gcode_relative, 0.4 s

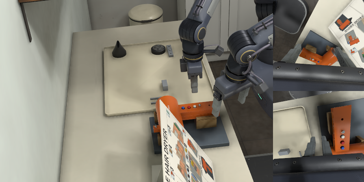R 405 32 879, -1 0 -100, 7 100 0, 16. L 344 278 977, 9 -18 -98, 88 47 0, 90. Base. Camera 617 1322 1810, -1 -81 -58, -99 7 -9

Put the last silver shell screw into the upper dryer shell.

T1 G91 G1 X6.4 Y-88.4 Z-13.1 A0.1 B-0.4 C-5.2 S18.7
